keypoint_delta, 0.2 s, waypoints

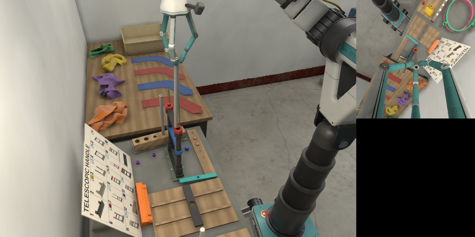R -10 365 704, 0 100 0, -96 0 -29, 11, tips 0 -11 199, 11 7 199, -10 6 198. Base. Camera 951, -1 65 76, 100 2 0

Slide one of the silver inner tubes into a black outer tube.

R500504500489500497511500503t500505499i492496497m507498498 B500500500
